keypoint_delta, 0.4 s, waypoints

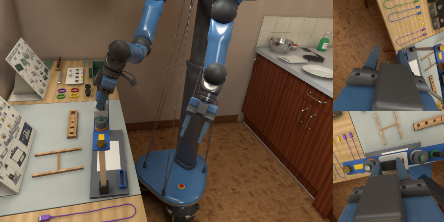R -216 503 857, -34 94 -6, -19 0 98, 41. L 125 500 675, -30 81 -50, -94 -18 28, 51. Base. Camera 813, 4 52 85, 100 -8 0

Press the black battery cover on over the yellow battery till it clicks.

R500507500498500510502500490 L500500500 B500500500
